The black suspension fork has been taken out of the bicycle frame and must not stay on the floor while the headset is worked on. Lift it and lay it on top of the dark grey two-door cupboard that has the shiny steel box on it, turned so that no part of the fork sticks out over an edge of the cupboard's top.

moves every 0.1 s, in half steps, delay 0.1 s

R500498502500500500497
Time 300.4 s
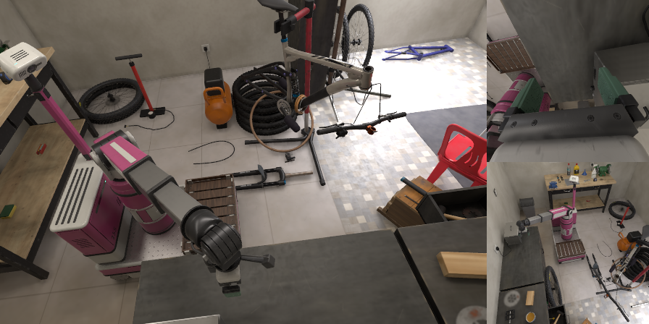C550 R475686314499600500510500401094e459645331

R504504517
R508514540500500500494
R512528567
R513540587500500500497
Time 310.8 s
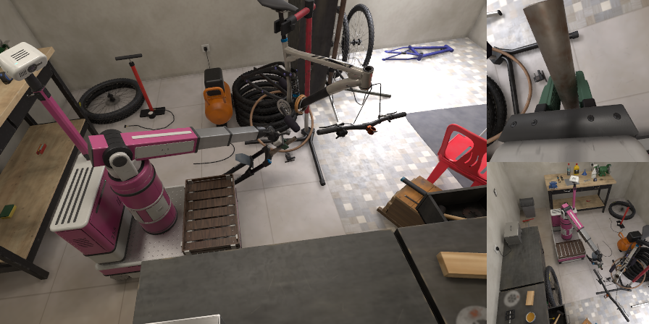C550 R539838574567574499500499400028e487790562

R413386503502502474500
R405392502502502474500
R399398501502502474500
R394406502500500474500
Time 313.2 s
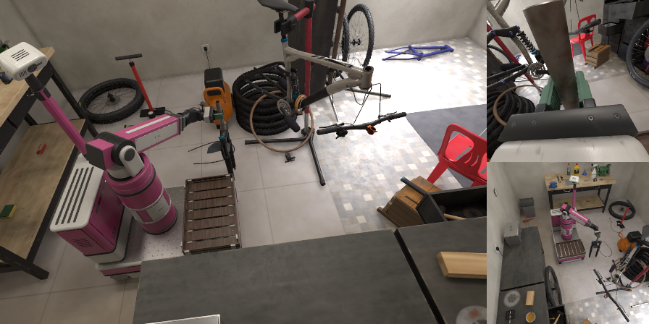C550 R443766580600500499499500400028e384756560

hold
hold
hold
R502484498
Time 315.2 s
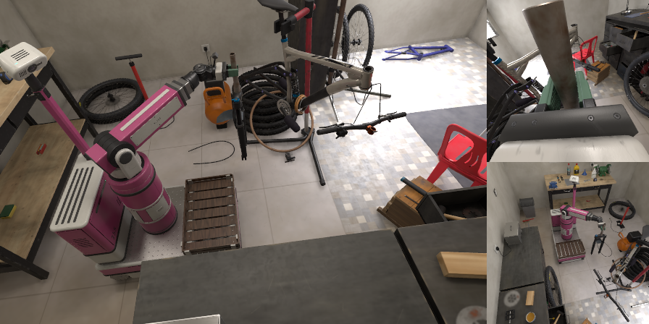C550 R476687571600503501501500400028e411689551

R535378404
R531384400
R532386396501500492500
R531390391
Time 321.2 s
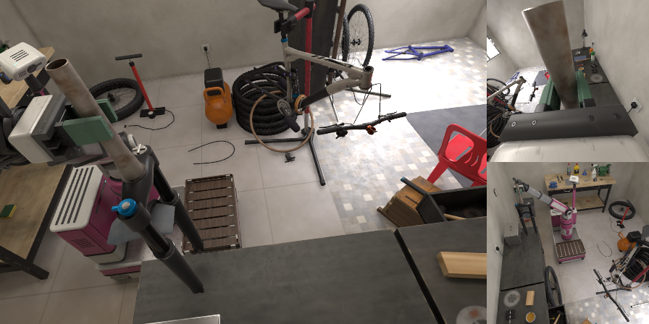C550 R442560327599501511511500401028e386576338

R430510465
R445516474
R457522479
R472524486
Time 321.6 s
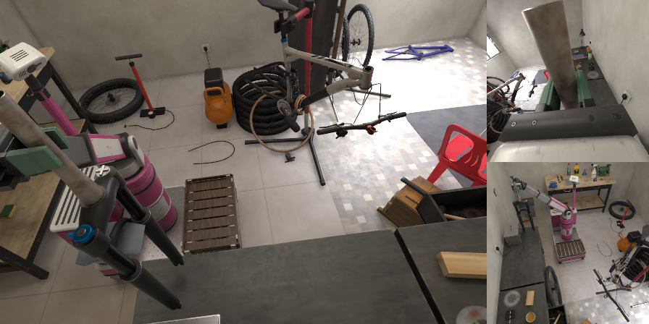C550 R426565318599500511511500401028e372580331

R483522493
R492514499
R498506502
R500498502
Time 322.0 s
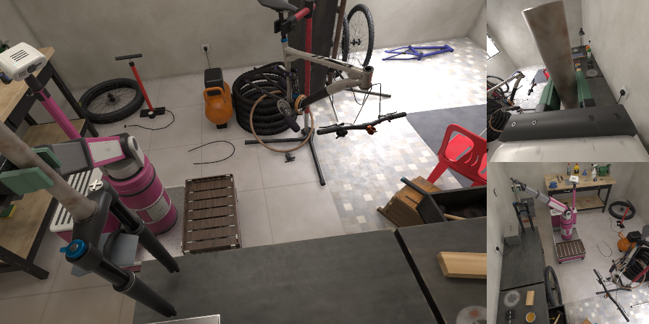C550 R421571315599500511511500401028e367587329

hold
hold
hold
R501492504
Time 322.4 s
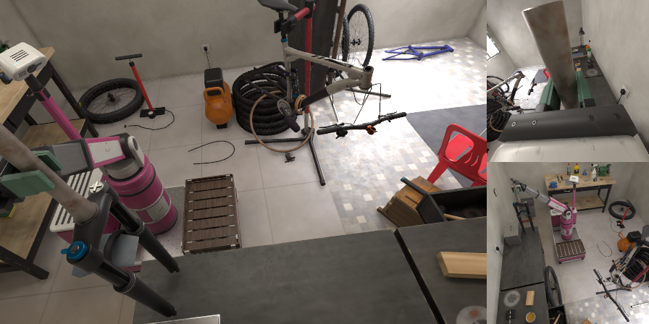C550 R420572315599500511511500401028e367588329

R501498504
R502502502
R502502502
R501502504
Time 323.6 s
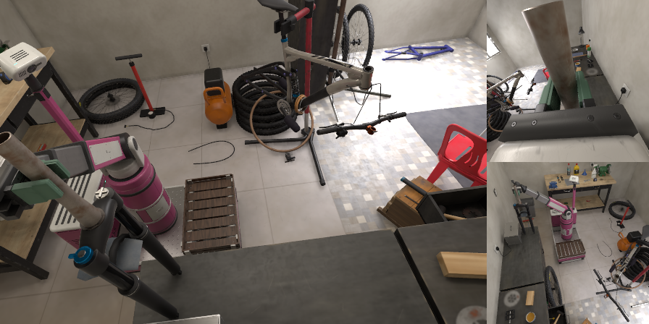C550 R421577315599499511511500401028e367593329

hold
hold
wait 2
R507492505500500500500
R517492505500500502500
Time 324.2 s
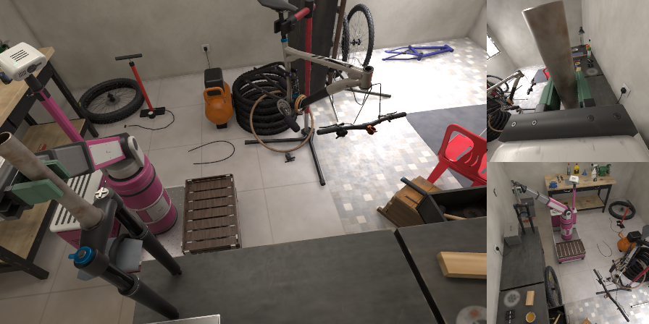C550 R421577315599499511511500401028e367593329

R531492507499500504500
R544492507499500508500
R558492507500500510500
R571494509500500512500
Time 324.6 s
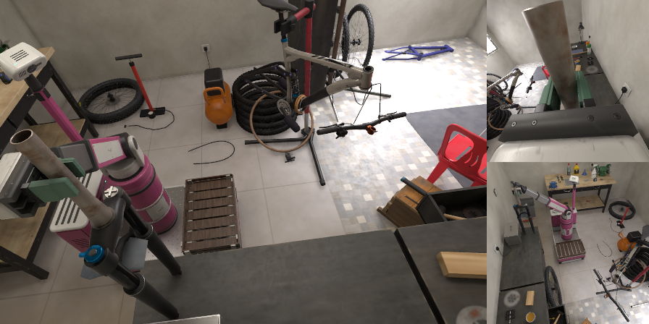C550 R427578316599503511511500401028e373591329

R590496510500500514500
R604500510500500516500
R616508511499500520500
R624516513499500522500
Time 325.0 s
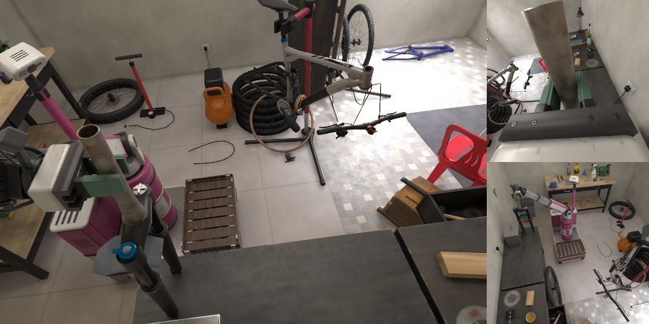C550 R449579317598518511511501401028e390586330

R628522511499500522500
R626530511499498522500
R626538511499498522500
R624544511498498524500
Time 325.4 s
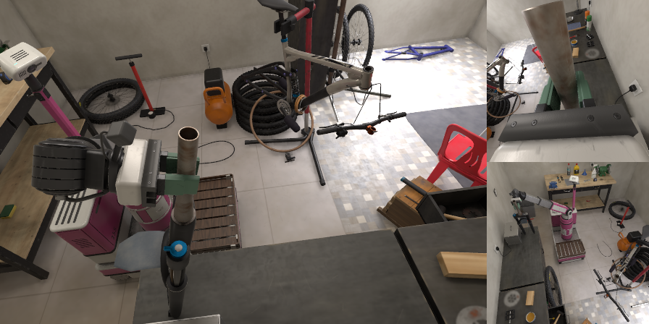C550 R477586319593535510510501401028e417584331

R620552512498498524500
R618558512499498522500
R614564511499498522500
R610570509501498522500
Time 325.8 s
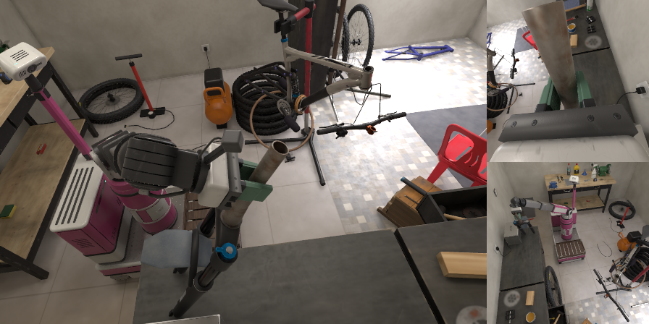C550 R504599321585552509510501400028e445586333

R606576510501498522500
R602580509500498524500
R596586508500498524500
R592590508500498524500
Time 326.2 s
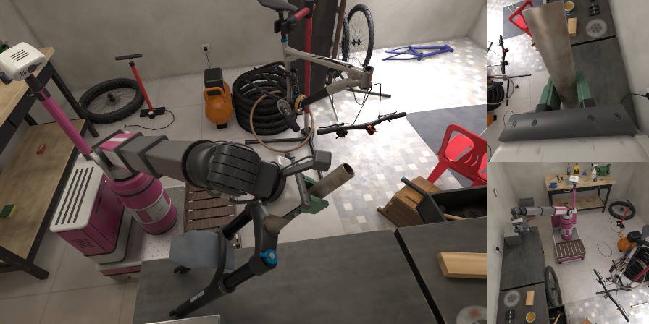C550 R528616323574567508509502400028e472593334

R586596507500498524500
R582600506499500522500
R576604507500500524500
R572608507498500524500
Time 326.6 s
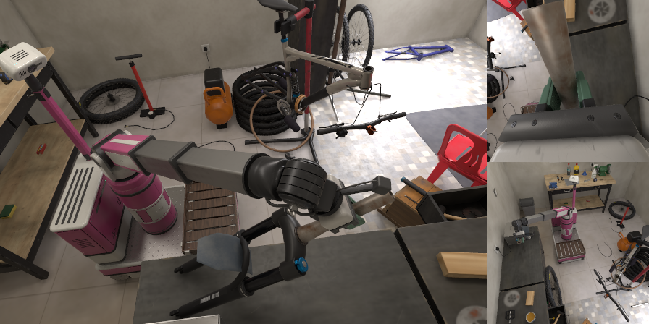C550 R549637325560579508509503400028e498606335

R564612506499500522500
R556614504499500522500
R550618504498500524500
R544622505498500524500
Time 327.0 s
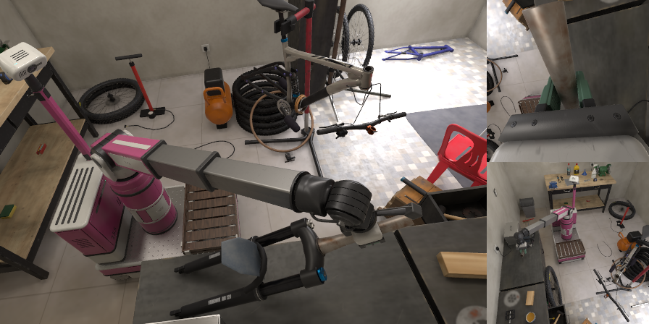C550 R564662326545589507509503400028e520623336

R538622504498500524500
R532622503498500524500
R526624502498500524500
R520624503498500524500
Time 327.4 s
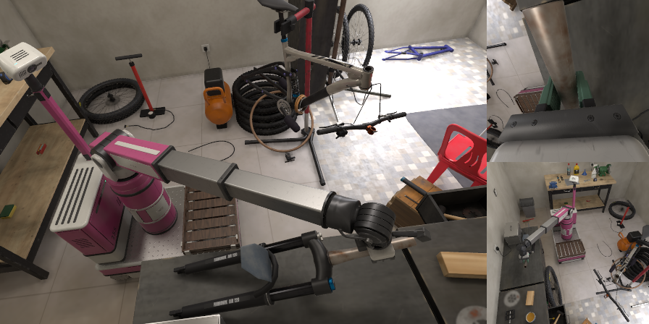C550 R574690327527596505508503400028e538645336

R512616500499500522500
R506604501499500520500
R502588500500500516500
R498574500500500514500
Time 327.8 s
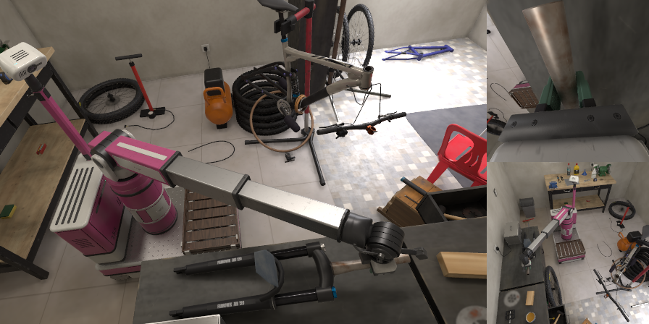C550 R579716327511599504508503400028e550668337

R496558499500500510500
R494542501501500506500
R492526501501500504500
R490514499
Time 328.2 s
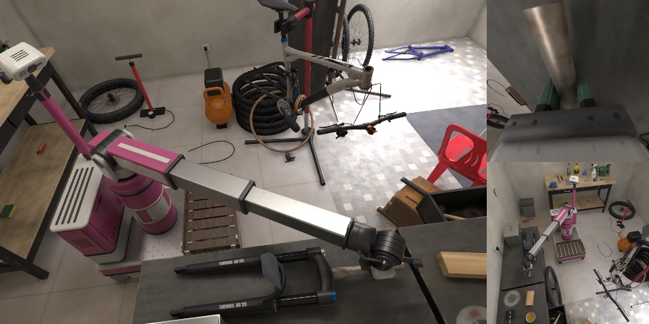C550 R580729327503600504507504400028e556680337

R490502499500500500500
hold
hold
R492492499
R492496499
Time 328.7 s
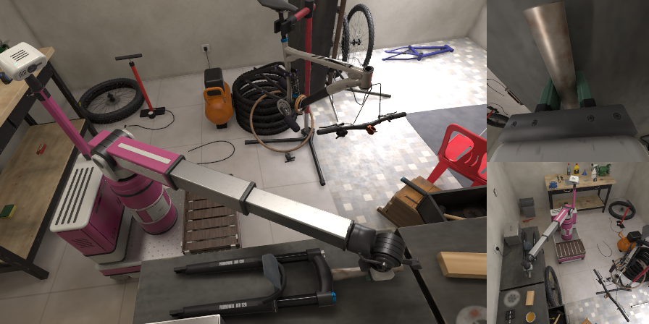C550 R580731327502600504507504400028e557683337

R492500499
R492502499
R492502499
R492504499
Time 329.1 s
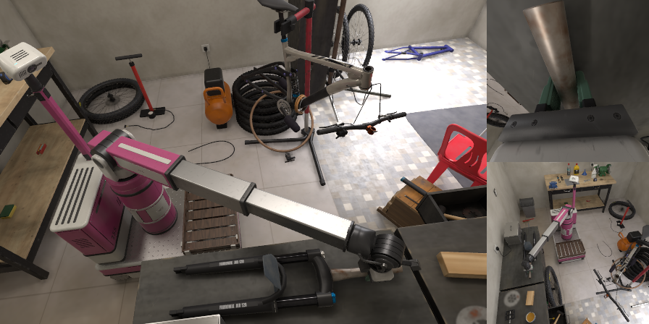C550 R580733327501600504507504400028e557685337

R492504499
R494504499
R494504499
R500490502500500498500
hold
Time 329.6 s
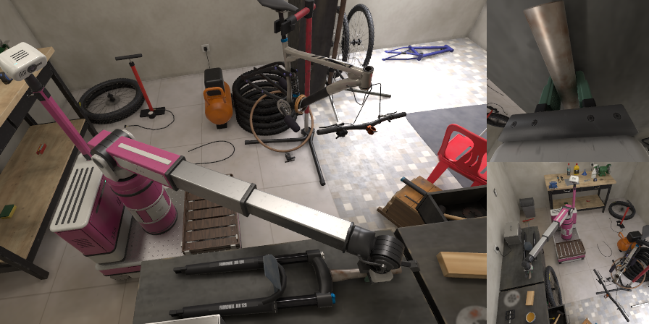C550 R579734327500600504507504400028e557686337

hold
hold
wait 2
R496494501
R496502501500500500533
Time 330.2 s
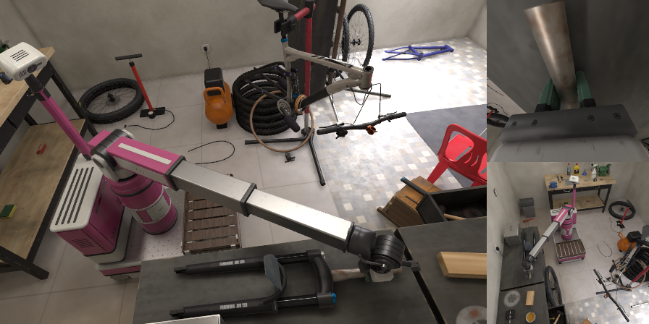C550 R580734327500600504507504400028e557686337

hold
hold
hold
R500496500
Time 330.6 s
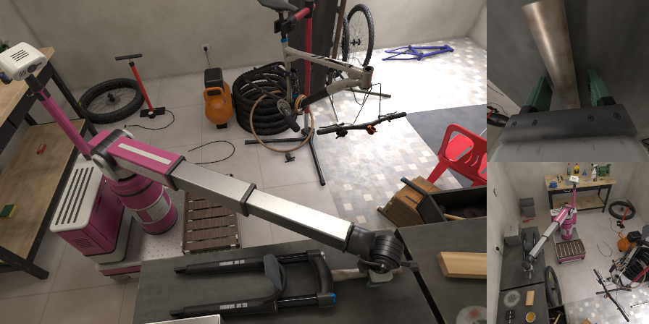C550 R579735327500600504507504400061e557687337

R500480500
R500458500
R500436500
R500420500
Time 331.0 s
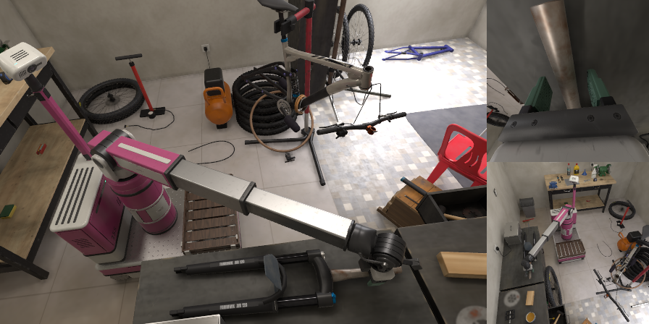C550 R579729327501600504507504400061e557683337

R498404498
R498394498
R500400500
R500412502
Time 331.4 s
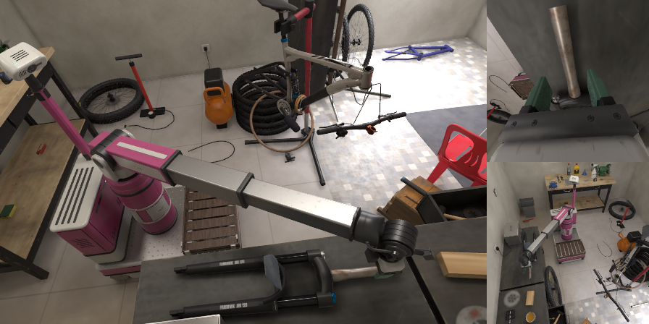C550 R579708326501600504507504400061e557665336

R500432502
R500450500
R500474500
R500490502
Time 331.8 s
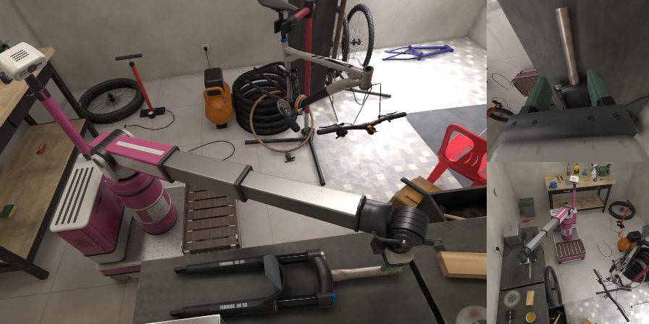C550 R579695326501600504507504400061e557651336

hold
hold
hold
hold
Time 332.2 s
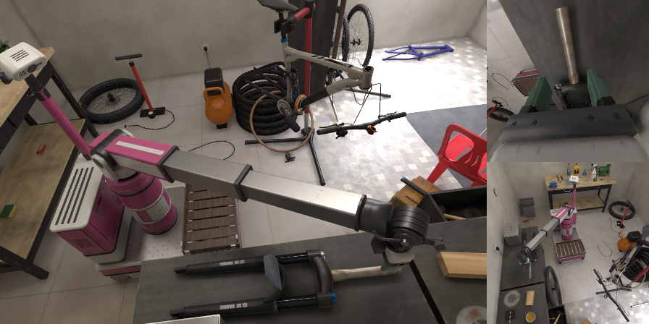C550 R579695326501600504507504400061e557650336

hold
hold
hold
hold
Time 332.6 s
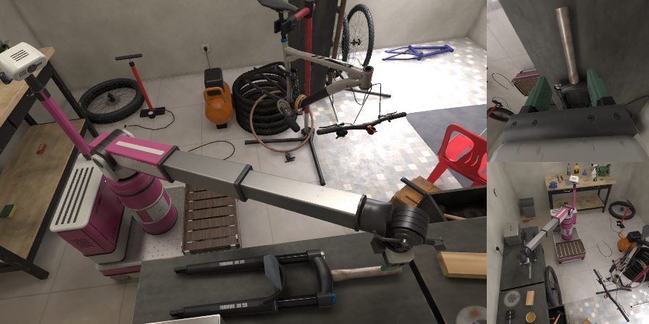C550 R579695326501600504507504400061e557650336

done
